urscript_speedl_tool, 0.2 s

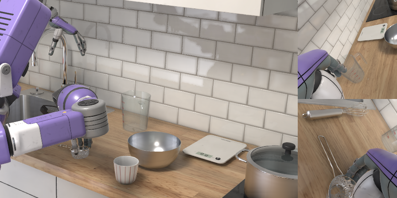R -217 693 1611, 16 97 -18, 18 15 97, 58, tips 15 10 125, 21 83 125, 4 83 126, -12 78 122. L -292 399 1831, 0 100 0, -98 0 -18, 96, tips 15 12 123, 21 -106 124, 4 -106 125, -13 -107 122. Camera 730, 1 30 95, 100 -4 0

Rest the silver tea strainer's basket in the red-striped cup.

speedl(in_tool([-0.011, -0.010, -0.061, 0.00, 0.00, 0.00]), a=5) # right
rq_move(141) # right
set_thumb([0.000, 0.000, 0.000]) # right
set_index([0.000, 0.000, 0.000]) # right
set_middle([0.000, 0.000, 0.000]) # right
set_ring([0.000, -0.005, 0.000]) # right
speedl(in_tool([0.000, 0.000, 0.000, 0.00, 0.00, 0.00]), a=5) # left
rq_move(0) # left
set_thumb([0.000, 0.000, 0.000]) # left
set_index([0.000, 0.000, 0.000]) # left
set_middle([0.000, 0.000, 0.000]) # left
set_ring([0.000, 0.000, 0.000]) # left
